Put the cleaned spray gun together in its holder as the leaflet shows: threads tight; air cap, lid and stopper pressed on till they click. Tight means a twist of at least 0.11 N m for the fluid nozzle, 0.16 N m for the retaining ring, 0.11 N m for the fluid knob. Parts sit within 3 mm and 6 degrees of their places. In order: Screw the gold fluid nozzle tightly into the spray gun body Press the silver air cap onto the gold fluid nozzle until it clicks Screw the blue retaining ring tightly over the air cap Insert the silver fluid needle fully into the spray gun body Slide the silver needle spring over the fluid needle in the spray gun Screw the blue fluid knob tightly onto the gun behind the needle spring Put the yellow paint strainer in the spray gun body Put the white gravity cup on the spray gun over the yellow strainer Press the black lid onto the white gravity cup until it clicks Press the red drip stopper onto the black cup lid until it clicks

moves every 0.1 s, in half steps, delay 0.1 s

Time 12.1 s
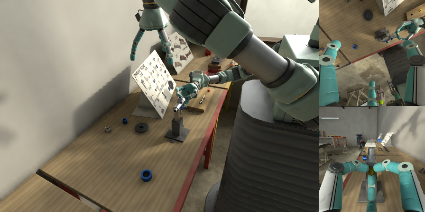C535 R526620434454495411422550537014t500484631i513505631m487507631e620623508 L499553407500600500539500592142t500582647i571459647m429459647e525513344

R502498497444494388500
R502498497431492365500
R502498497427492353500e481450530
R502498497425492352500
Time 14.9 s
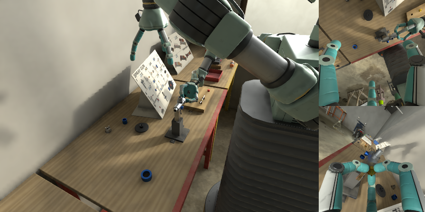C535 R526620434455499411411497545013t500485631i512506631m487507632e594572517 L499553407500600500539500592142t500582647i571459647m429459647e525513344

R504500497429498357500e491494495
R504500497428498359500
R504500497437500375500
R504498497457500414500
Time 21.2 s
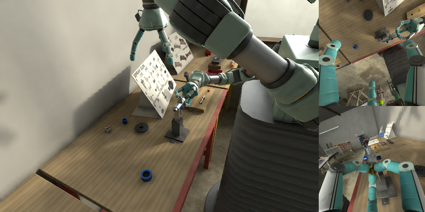C535 R526620434455499411446580526012t500486631i514506631m489508631e621627505 L499553407500600500539500592142t500582647i571459647m429459647e525513344

R503498499425498352500m509491492
R503498499425500352500
R503498499425500352500
R503498499425498352500e484456528
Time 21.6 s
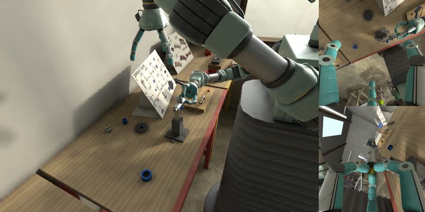C535 R527620434455499411518598490012t500486631i514505631m489508631e620621509 L499553407500600500539500592142t500582647i571459647m429459647e525513344

R501498498425498352500i486497491m508490492
R501498498425498352500
R501498498426498350500
R501498498426498350500
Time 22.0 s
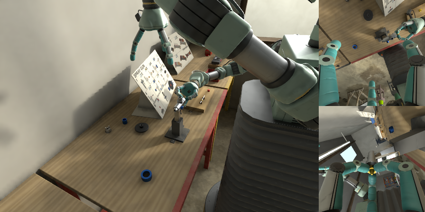C535 R527620434455499411577550461012t500486631i514506631m489508631e618615513 L499553407500600500539500592142t500582647i571459647m429459647e525513344

R501498498425498352500
R501498498425498352500
R501498498425498352500
R501498498427498353500
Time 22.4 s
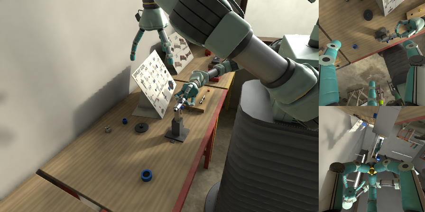C535 R526620434455499411585468458013t500486631i513506631m489508631e615608516 L499553407500600500539500592142t500582647i571459647m429459647e525513344

R503498499427498353500
R504498497427498353500
R504498497425498352500
R504498497428498359500i486498491m508489492e469446510
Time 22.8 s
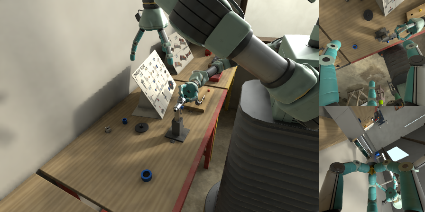C535 R526620434455499411535408484013t500486631i513506631m489508631e613601519 L499553407500600500539500592142t500582647i571459647m429459647e525513344

R501498498447500394500
R501498498468500434500
hold
hold
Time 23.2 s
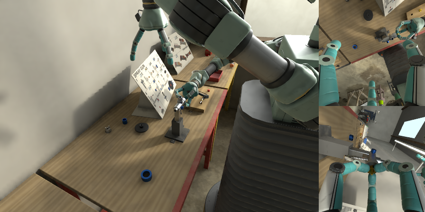C535 R527620434455499411475404514013t500486631i513507631m488507632e609595520 L499553407500600500539500592142t500582647i571459647m429459647e525513344

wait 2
R503498499t500506497i490497494m507493494
Rt500502499i496499498m502497498
R503498502t500499500i501500500m499500500
R503498502504500509500t500498500i502501500m498501500
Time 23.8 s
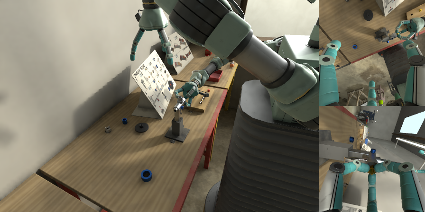C535 R526620434455500411470406516013t500485632i513507632m488508632e609594520 L499553407500600500539500592142t500582647i571459647m429459647e525513344

R503498502521500544500t500496500i503502500m497501500
R503498499542500584500t500496500i503502500m497502500
R503496499561500619500m497502500
R501496498571502639500t500498500
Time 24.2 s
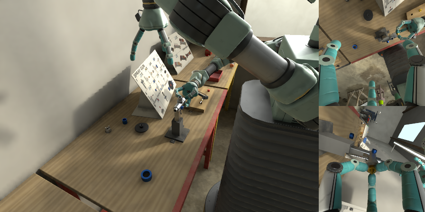C535 R527620435455499411492400505021t500481632i516509632m484509632e610595520 L499553407500600500539500592142t500582647i571459647m429459647e525513344

R501496498573502647500i501501500m498501500
R501498498575502648500t500499501
R501498498575502648500i501501501
R501498498577502649500
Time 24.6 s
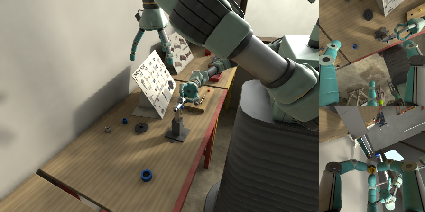C535 R527620435455499411560426471025t500479632i517510632m482511632e614603519 L499553407500600500539500592142t500582647i571459647m429459647e525513344

R502496497577502649500
R502496497576502651500
R502498497574502650500
R501498498574502650500
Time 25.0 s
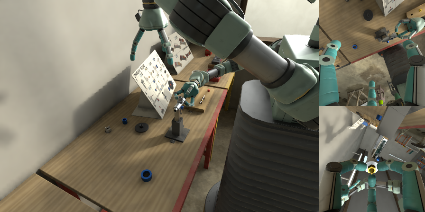C535 R527620434455499411589502455026t500479633i518510633m482511632e617610516 L499553407500600500539500592142t500582647i571459647m429459647e525513344

R501498498575502648500e509542475
R501498498577502649500
R501498498577502649500
R501498498577502649500
